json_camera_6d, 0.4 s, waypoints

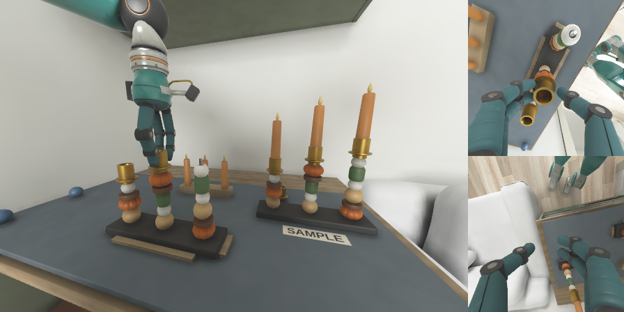R 254 -58 46, 1 98 19, -91 -7 41, 34, tips 0 -26 146, 12 25 147, -12 25 147. L -147 -2 304, 0 98 18, 11 18 -98, 33, tips 0 26 146, 12 -25 146, -12 -25 147. Base. Head 46 11. Camera 246, 0 -98 -19
{"right": {"position": [0.254, -0.058, 0.046], "rotation": [-0.416, 0.178, -0.892, -0.909, -0.070, 0.410], "gripper": 0.034, "thumb": [0.000, -0.026, 0.146], "index": [0.012, 0.025, 0.147], "middle": [-0.012, 0.025, 0.147]}, "left": {"position": [-0.147, -0.002, 0.304], "rotation": [0.994, -0.024, 0.106, 0.109, 0.181, -0.977], "gripper": 0.033, "thumb": [0.000, 0.026, 0.146], "index": [0.012, -0.025, 0.146], "middle": [-0.012, -0.025, 0.147]}, "base": [0.000, 0.000, 0.000], "head": [0.800, 0.193]}

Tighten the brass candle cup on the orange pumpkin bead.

{"right": {"position": [0.253, -0.058, 0.045], "rotation": [-0.416, 0.193, -0.889, -0.909, -0.064, 0.412], "gripper": 0.034, "thumb": [0.000, -0.026, 0.145], "index": [0.012, 0.025, 0.147], "middle": [-0.012, 0.025, 0.146]}, "left": {"position": [-0.145, -0.002, 0.304], "rotation": [0.564, -0.159, 0.810, 0.825, 0.099, -0.556], "gripper": 0.033, "thumb": [0.000, 0.025, 0.145], "index": [0.012, -0.025, 0.146], "middle": [-0.012, -0.025, 0.146]}, "base": [0.000, 0.000, 0.000], "head": [0.797, 0.194]}
